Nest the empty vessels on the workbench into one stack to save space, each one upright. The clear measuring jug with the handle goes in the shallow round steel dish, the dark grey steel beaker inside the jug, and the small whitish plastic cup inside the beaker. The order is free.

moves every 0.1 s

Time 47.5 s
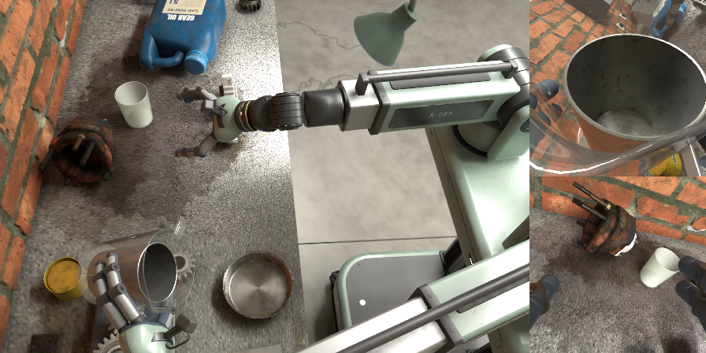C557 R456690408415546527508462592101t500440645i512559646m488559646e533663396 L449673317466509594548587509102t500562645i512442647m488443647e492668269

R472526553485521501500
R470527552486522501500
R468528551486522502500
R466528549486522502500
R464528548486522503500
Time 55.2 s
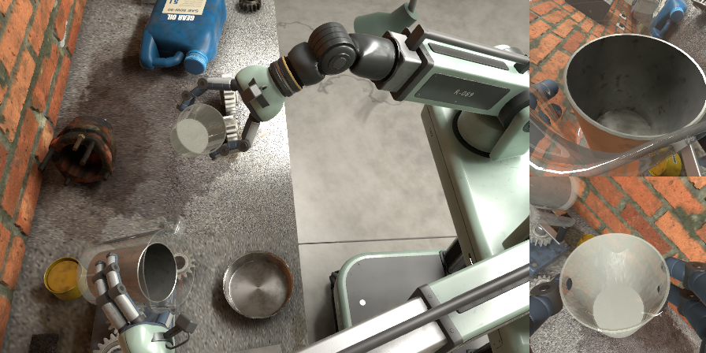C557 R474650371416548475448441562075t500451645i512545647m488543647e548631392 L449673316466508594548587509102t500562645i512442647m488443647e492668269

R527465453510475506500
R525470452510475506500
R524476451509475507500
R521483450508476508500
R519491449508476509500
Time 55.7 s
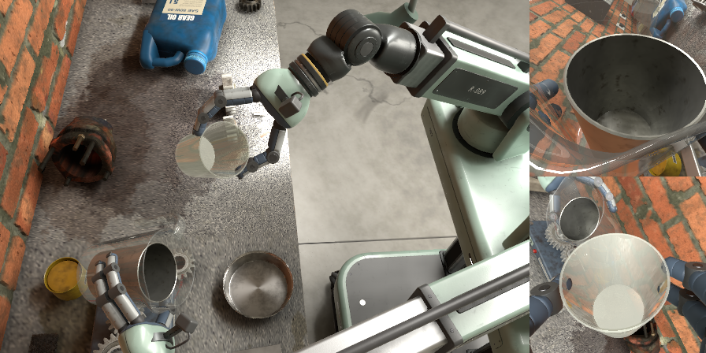C557 R484639352424546454437430534075t500451645i512545646m488543647e551623387 L449673316466508594548587509102t500562645i512442647m488443647e492668269

R515499448507476510500
R512506447507476511500
R509516446506476512500
R506524446505477512500
R502533449504478512500
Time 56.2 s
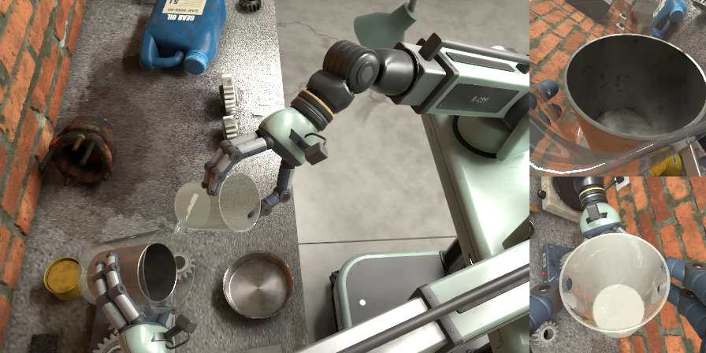C557 R489642330435541436442419507075t500451645i512545646m488543647e549628379 L449673316466509594548587509102t500562645i512442647m488443647e492668269

R499536454503481512500
R498532464501485510500
R498525474501490507500
R499515485500494504500
R500507493
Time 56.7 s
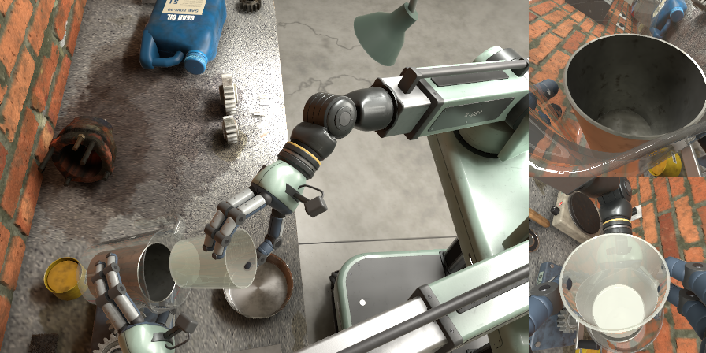C557 R488653316444536425452412494075t500451645i512545646m488543647e544639372 L449673316466509594548587509102t500562645i512442647m488443647e492668269

hold
hold
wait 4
R501499502
hold
hold
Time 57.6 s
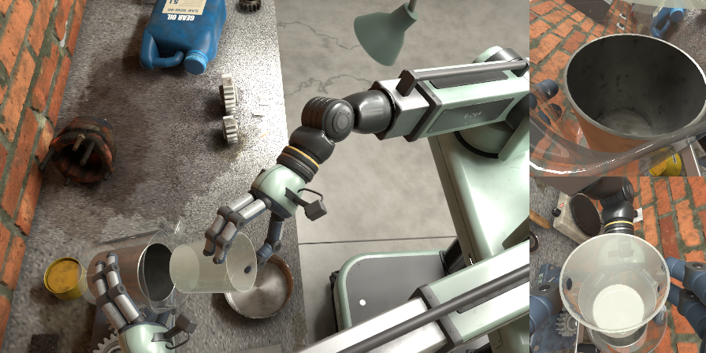C557 R489654316445535425453412494075t500451645i512545646m488543647e544640372 L449673316466508594548587509102t500562645i512442647m488443647e492668269

R496501501
R492503501500500501500
R486506501
R482507502
R480509502
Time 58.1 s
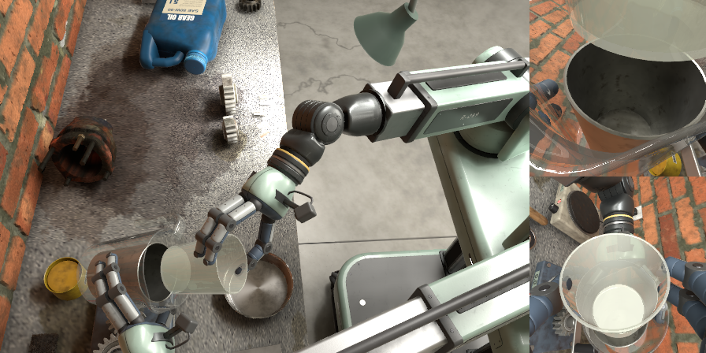C557 R484656316444535425453412494075t500451645i512545646m488543647e541642372 L449673316466508594548587509102t500562645i512442647m488443647e492668269

R479510503
R479511503
R479510504
R480510503
R480511503
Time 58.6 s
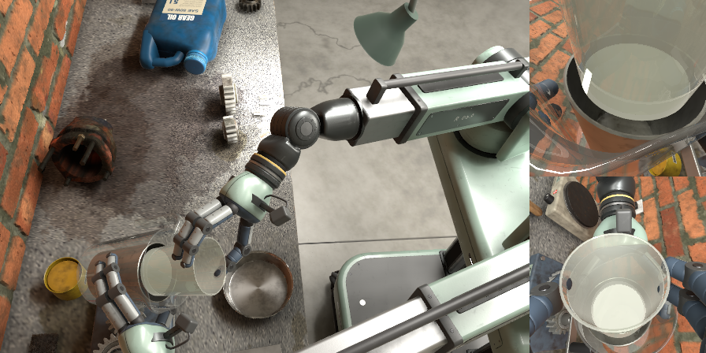C557 R476661317444535424453412494075t500451645i512545646m488543647e533645373 L449673316466509594548587509102t500562645i512442647m488443647e492668269

R482510503
R485508503t500509500i500493500m500493500
R490505502t500503500i500498500m500498500
Rt500499500i500501500m500501500
Rt500497500i500503500m500503500
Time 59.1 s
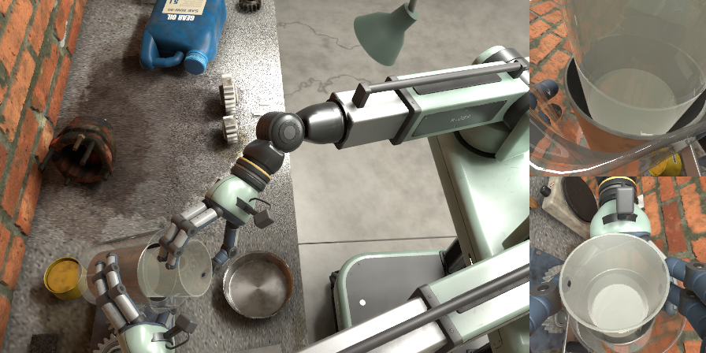C557 R471663317444535425453412494078t500450645i512546647m488544647e528647373 L449673316466508594548587509102t500562645i512442647m488443647e492668269

Rt500495500i500505500m500505500
Rt500486500i500515500m500516500
Rt500489500i500512500m500514500
Rt500494500
Rt500501500
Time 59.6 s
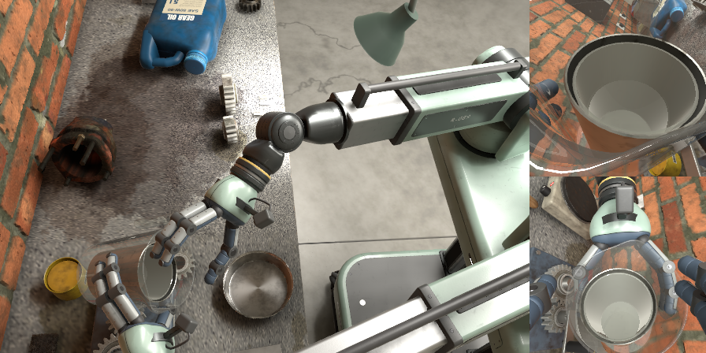C557 R471663317444535425453412494103t500438645i512559647m488559647e528647373 L449673316466508594548587509102t500562645i512442647m488443647e492668269

Rt500502500m500501500
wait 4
R504497504
R508494508
R515490516
R521485524
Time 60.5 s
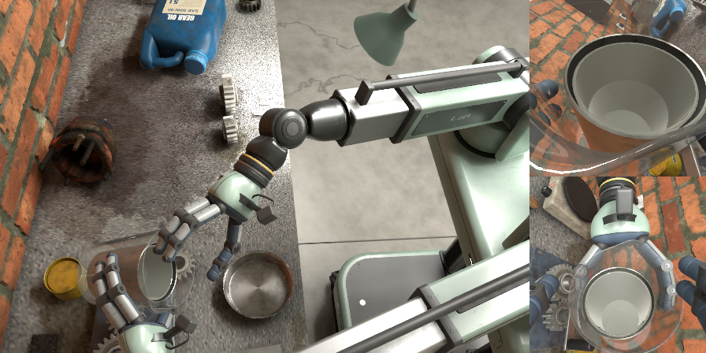C557 R473662319444535425453412494102t500440645i512559647m488559647e530646374 L449673316466508594548587509102t500562645i512442647m488443647e492668269

R526480531
R529475536
R530470540 L504500502500500498500
R529466542 L508504503500499495500
R527466541 L515510506500498491500
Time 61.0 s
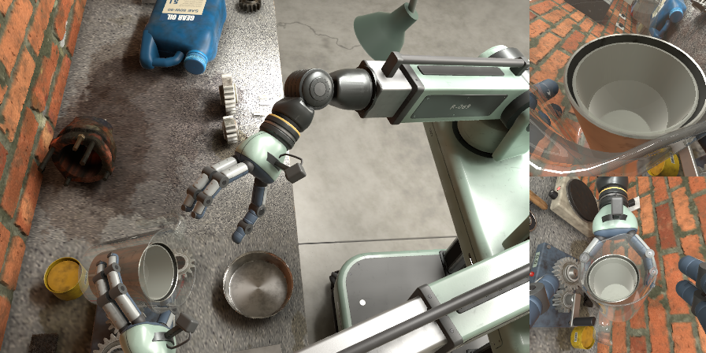C557 R483653333444535425454412494102t500440645i512559647m488559647e540640386 L450674317466509594549586509102t500562645i512442647m488443647e493668269

R524469536 L522516509500496486500
R519476528 L529521512501495481500
R514483520 L534525514501495478500
R508489512 L537527514501494477500
R504494506 L538528514501494476500
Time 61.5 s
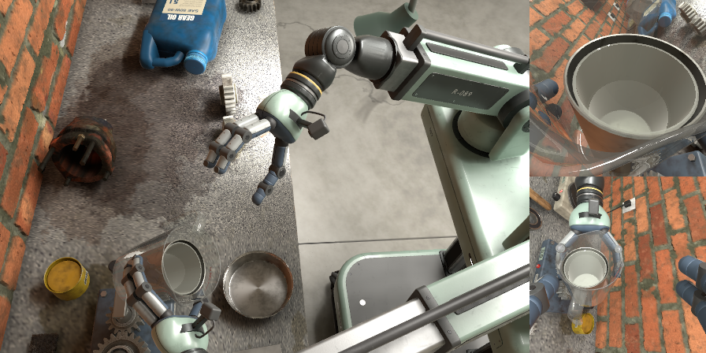C557 R490644343444535425453412494102t500440645i512559647m488559647e547633394 L460682321464517592568572514102t500562645i512442647m488443647e505671275

L539528514501494475500
L538528515501494475500
L538528515500494475500
L538528515500494476500
L538529514501494476500
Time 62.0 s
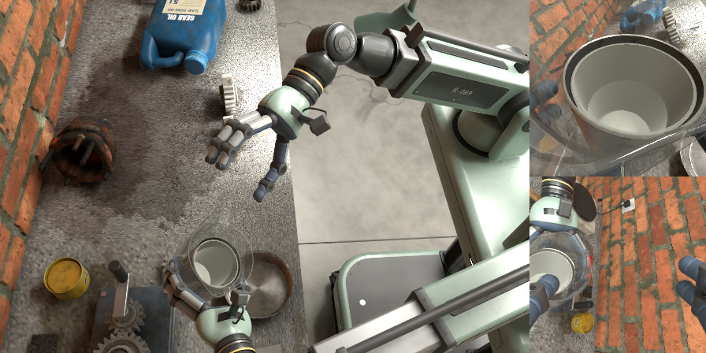C557 R491644344444535425453412494102t500440645i512559647m488559647e547633395 L475694326463528589586546521102t500562645i512442647m488442647e520675282

L538529514501494475500
L538529514501494475500
L537528514501495475500
L535526514501495477500
L532524512501495479500
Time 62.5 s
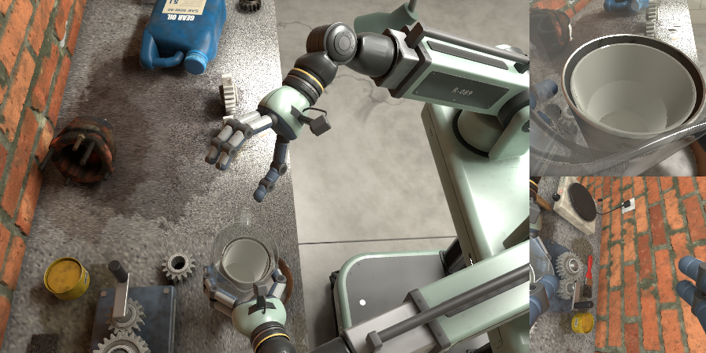C557 R491644344444535425454412494102t500440645i512559647m488559647e547633395 L489706332467538586595516529102t500561645i512441647m488442647e532680288

L525519510500496484500
L518513507500497488500
L510507504
hold
L502500501
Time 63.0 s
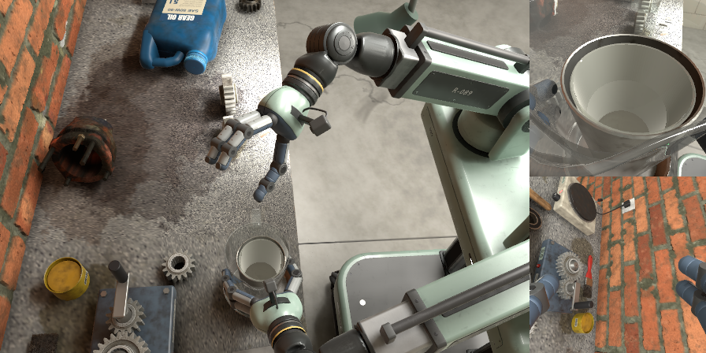C557 R491644344444535425454412494102t500440645i512559647m488559647e547633395 L496712334470543585594501533102t500561646i512441647m488442646e537682291

hold
hold
L501503500
L501508500
L502517499
L502523499
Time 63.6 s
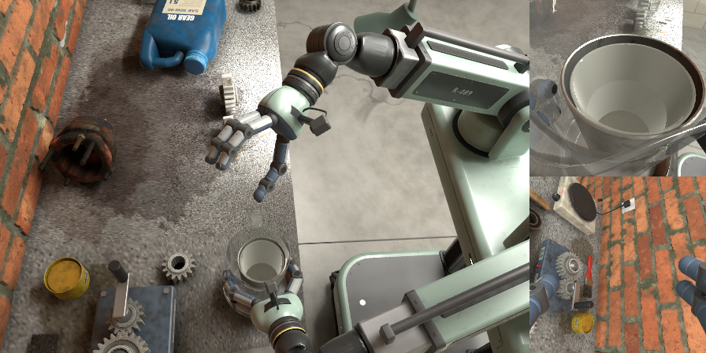C557 R491644344444535425454412494102t500440645i512559647m488559647e547633395 L496714334470543585595501533102t500561646i512441647m488442646e537684291

L501525499
L501524500
L501520500
L501515500
L500511500
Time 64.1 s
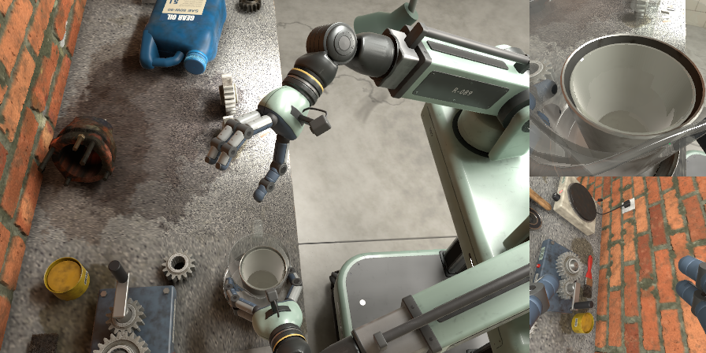C557 R491644344444535425454412494102t500440645i512559647m488559647e547633395 L497723334470543585595500533102t500561646i512441647m488442646e538691291

L500508500
L500505500
Lt500475501i500519501m500517501
Lt500492501i500506501m500506501
Lt500501500i500499500m500499500
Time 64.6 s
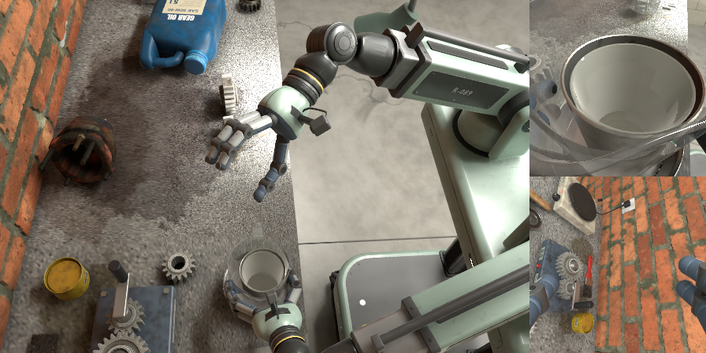C557 R491644344444535425454412494102t500440645i512559647m488559647e547633395 L497726334470543585595500533103t500561645i512441647m488441646e537693291

Lt500503500i500497500m500497500
L500499500t500505500i500495500m500495500
Lt500515499i500486500m500488501
Lt500512500m500490501
Lt500508500i500492500m500491500
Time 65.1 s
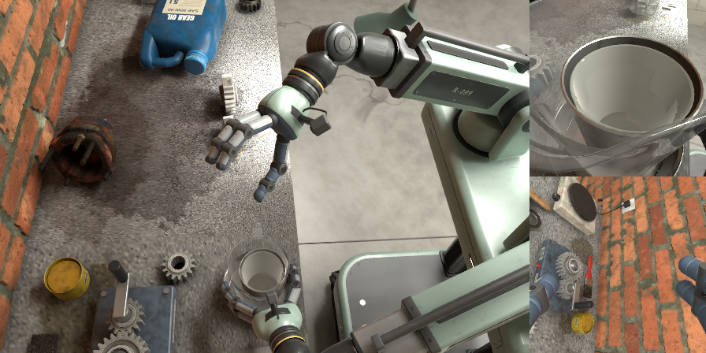C557 R491644344444535425454412494102t500440645i512559647m488559647e547633395 L497726334470543585595500533126t500575645i512427647m488430647e537693291

hold
Lt500499500
Lt500499500
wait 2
L502496496
L504492490
L507485480
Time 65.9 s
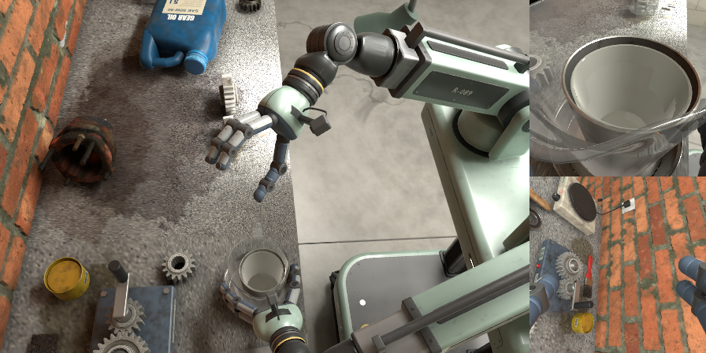C557 R491644344444535425454412494102t500440645i512559647m488559647e547633395 L497725333471543585595500533126t500575645i512426647m488426647e538692290

L509479472
L512471465
L514463460
L515456457
L515450456
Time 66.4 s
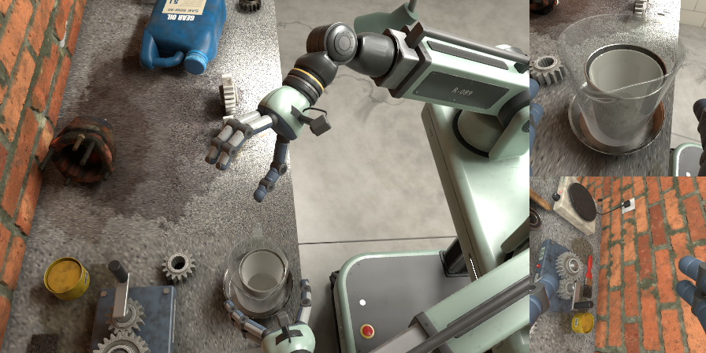C557 R491644344444535425454412494102t500440645i512559647m488559647e547633395 L502714320470543585594500533126t500575645i512426647m488426647e541684280

L515450458
L514453461
L511463469
L508473478
L504484488
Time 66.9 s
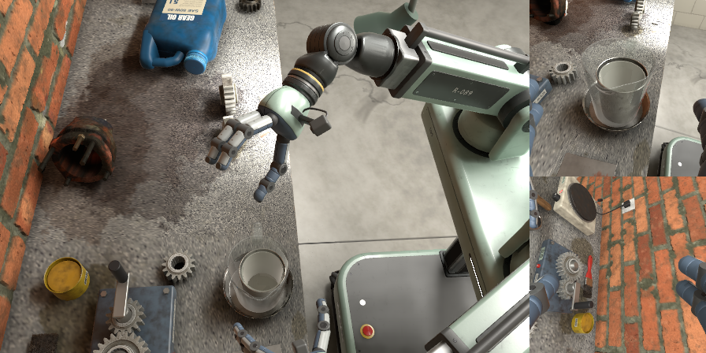C557 R491644344444535425454412494102t500440645i512559647m488559647e547633395 L507698306470543585594500533126t500575645i512426647m488426647e545671268

hold
hold
L500498500
hold
hold
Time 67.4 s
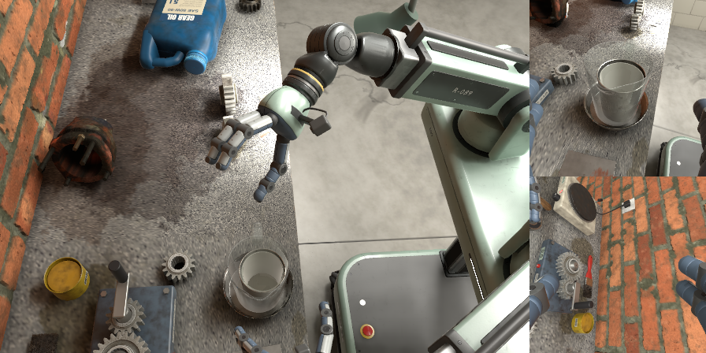C557 R491644344444535425454412494102t500440645i512559647m488559647e547633395 L507696304470543585595500533126t500575645i512426647m488426647e545669267

hold
hold
hold
hold
hold
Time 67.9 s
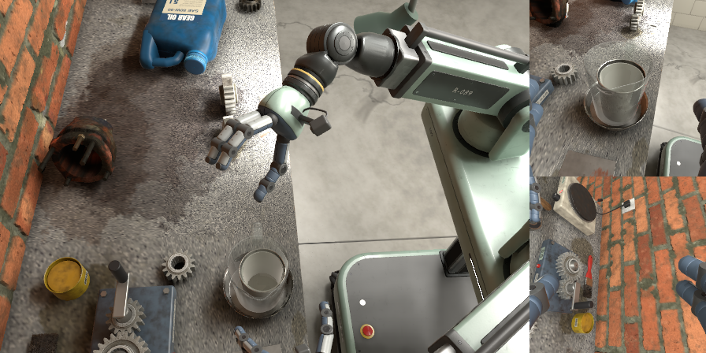C557 R491644344444535425454412494102t500440645i512559647m488559647e547633395 L507696304470543585595500533126t500575645i512426647m488426647e545669267

done
